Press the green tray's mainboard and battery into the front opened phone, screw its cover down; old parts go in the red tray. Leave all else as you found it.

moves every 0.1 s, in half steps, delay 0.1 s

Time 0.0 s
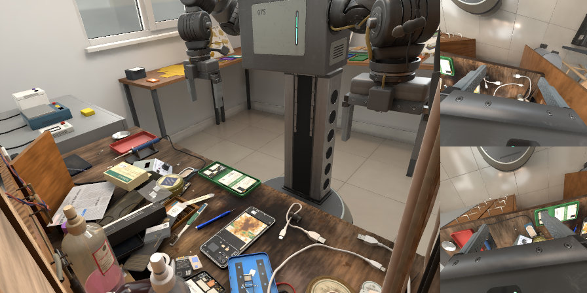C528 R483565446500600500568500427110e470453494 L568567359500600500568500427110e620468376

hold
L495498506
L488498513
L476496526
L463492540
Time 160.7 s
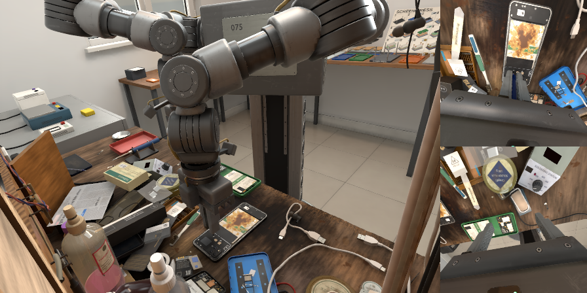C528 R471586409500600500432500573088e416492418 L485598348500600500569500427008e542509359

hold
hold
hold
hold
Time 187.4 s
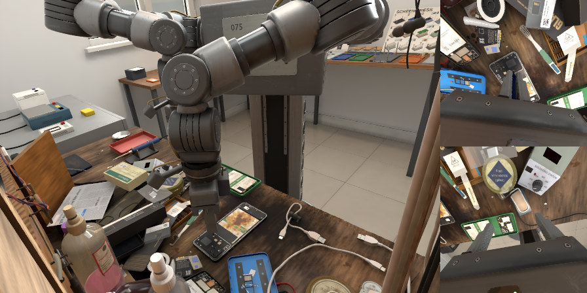C528 R471586409500600500432500573088e416492418 L485598348500600499487501599008e542507360

L500504500500388500500e500502500
L500504500500388500500e500500500
L500504500500388500500e500500500
L500504500500396500500
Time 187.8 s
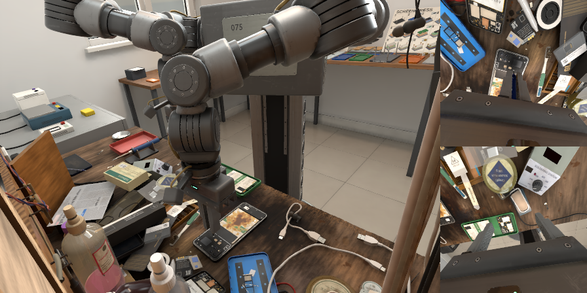C528 R471586409500600500432500573088e416492418 L485598348500600499420500560008e542508359

L501504499500432500500e501506499
L501504499500472500500
hold
hold
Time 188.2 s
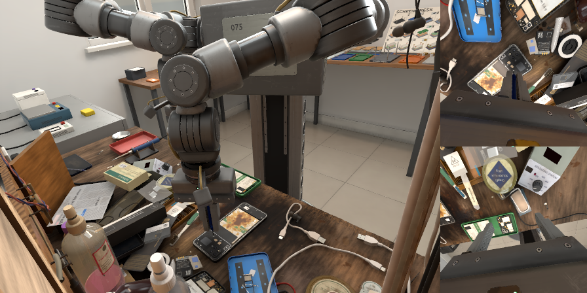C528 R471586409500600500432500573088e416492418 L485598348500600499401500514008e542509359

L500504500500454500500e499496501
L500504500500406500500e499496501
L500504500501384499500e494502503
L501504499501382499500e500502500
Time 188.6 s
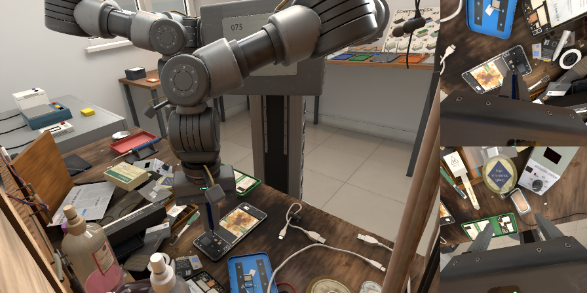C528 R471586409500600500432500573088e416492418 L485598348500600499404500473008e542508359

L503504500500380500500e501504499
L503504500500380500500e501506499
L503504500501382499500e500500500
L501504501501380499500e494502503
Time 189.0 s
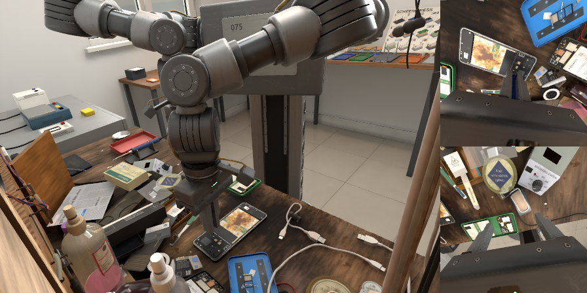C528 R471586409500600500432500573088e416492418 L485598348500600500456500410008e542508359

L501506501501380499500e500502500
L500504500500380500500e500502500
L500504500500382500500e500502500
L500504500500388500500e503508497
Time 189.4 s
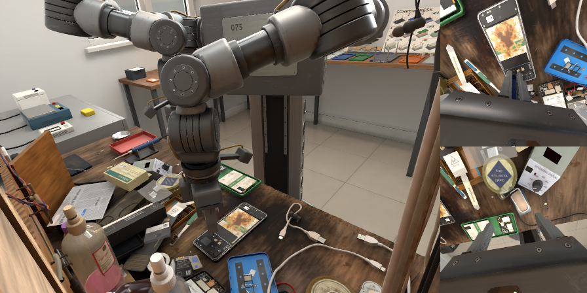C528 R471586409500600500432500573088e416492418 L485598348500600500528500404008e542508359

L500504500500428500500
L500506500500472500500
hold
hold
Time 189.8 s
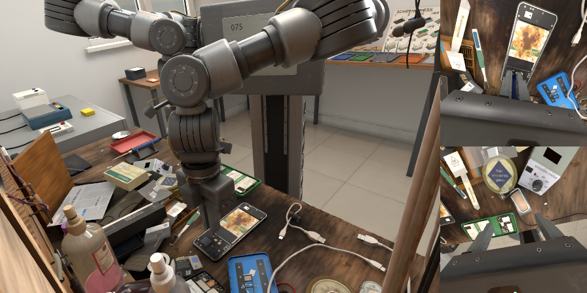C528 R471586409500600500432500573088e416492418 L485598348500600500573500431008e542509359

L500500500
L500496500503508500500
L500496500503546500500
L500496500500590500500e496470507
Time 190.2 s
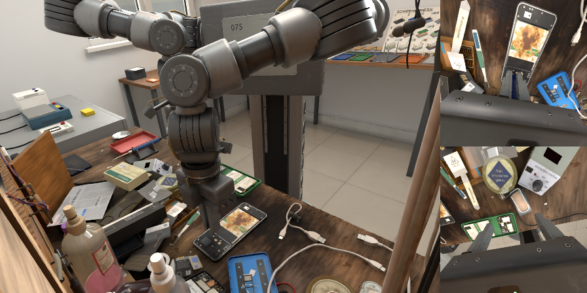C528 R471586409500600500432500573088e416492418 L485598348500600501569501428008e542509359

L501498501499612501500
L501498501500618500500
L500500500500618500500
L500500500500620500500e489466515
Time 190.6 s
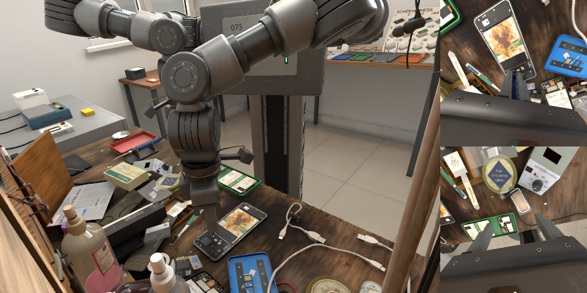C528 R471586409500600500432500573088e416492418 L485598348500600501497501400008e541504361

L500500500500618500500e493476510
L500498500500618500500e496492504
L500500500500616500500e499498501
L500500500500618500500e500500500
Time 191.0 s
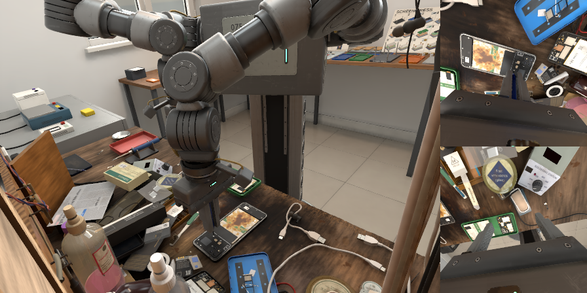C528 R471586409500600500432500573088e416492418 L485597348501600500423501436008e539499363

L501500501500618500500e503504497
L500500500500618500500
L500500500500618500500e501494501
L500500500500618500500e504498498
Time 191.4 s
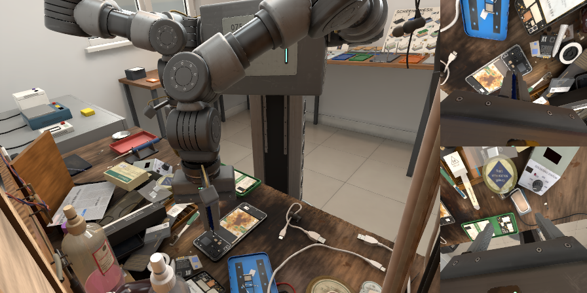C528 R471586409500600500432500573088e416492418 L485598348501600500401501514008e539499363

L500500500500618500500e504506496
L500500500500618500500e506500497
L500500500500618500500e503496500
L500498500500618500500e503496500
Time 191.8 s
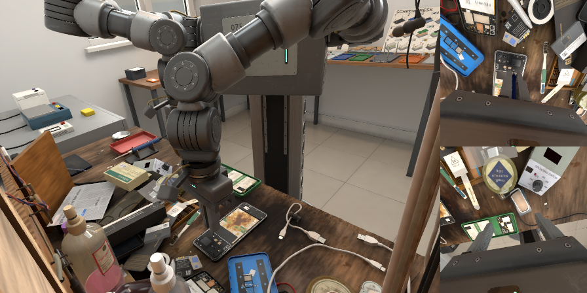C528 R471586409500600500432500573088e416492418 L485598348500600499444501583008e540499363

L500498500500620500500e501500499
L500500500500620500500e501500499
L500500500500620500500e501502499
L500500500500618500500e500500500
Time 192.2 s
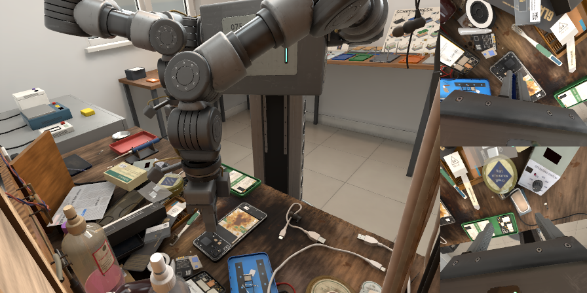C528 R471586409500600500432500573088e416492418 L485598348500600499526501597008e540499362

L500500500500618500500e500498500
L500500500500610500500
L500502500500570500500
L500504500500530500500
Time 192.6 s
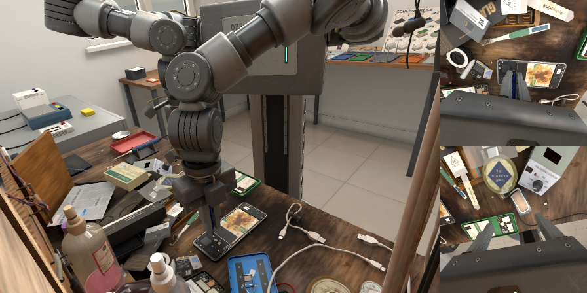C528 R471586409500600500432500573088e416492418 L485598348499600500587501550008e540498363

hold
hold
hold
hold
L501502501
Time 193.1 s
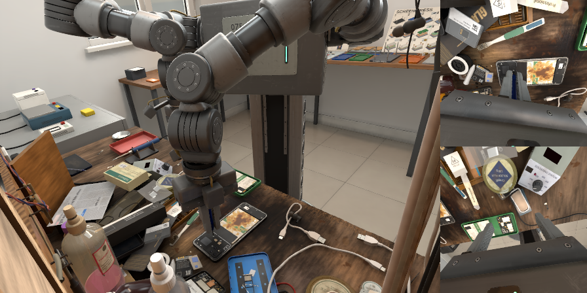C528 R471586409500600500432500573088e416492418 L485598348499600500589501545008e539497363

L500504500
hold
hold
hold
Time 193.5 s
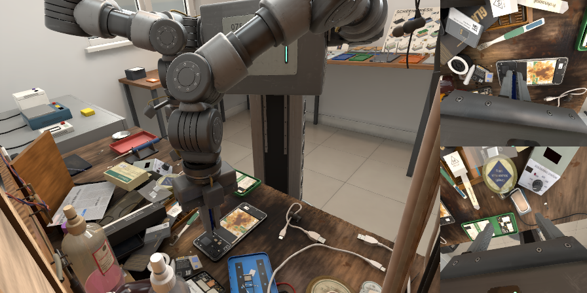C528 R471586409500600500432500573088e416492418 L485598348499600500589501545008e539498363

L500504500501492499500
L500504500500484500500
L500506500500478500500
L501506501500470500500
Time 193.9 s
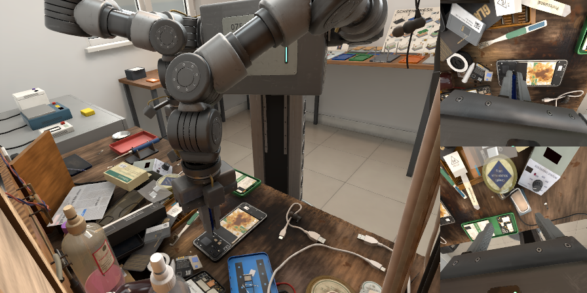C528 R471586409500600500432500573088e416492418 L485598348499600500586501551008e539498363

L500506500500440500500
L500506500500410500500
L500506500501392501500
L500506500501388501500
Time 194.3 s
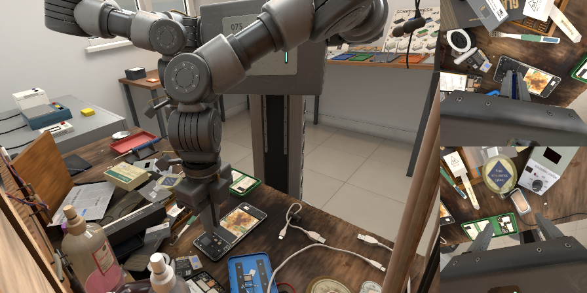C528 R471586409500600500432500573088e416492418 L485598348500600499553501585008e540501362

L500506500500386500500
L500506500500388500500
L500506500500388500500
L501506499500386500500e504516496
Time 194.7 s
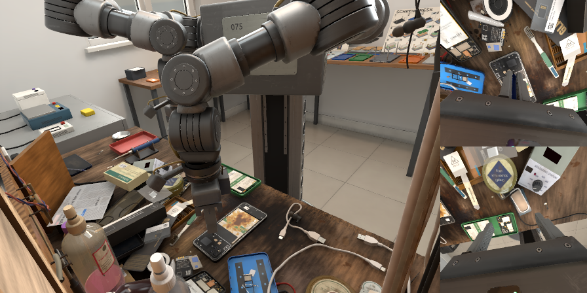C528 R471586409500600500432500573088e416492418 L485598348500600499468501595008e542508359

L501506499500388500500e501508499
L501506499500386500500e500504500
L501506499501388499500e496506502
L501506499501394499500e494502503
